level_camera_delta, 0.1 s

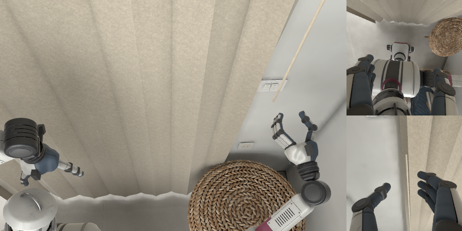R 375 926 515, -20 -16 97, -98 0 -21, 60, tips 0 -40 145, 23 37 147, 0 38 147, -23 38 147. L -339 922 331, 0 100 0, 100 0 4, 126, tips 0 76 145, 23 -74 147, 0 -74 147, -23 -74 147. Camera 2272, 1 87 49, 100 -1 0

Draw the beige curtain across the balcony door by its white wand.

done
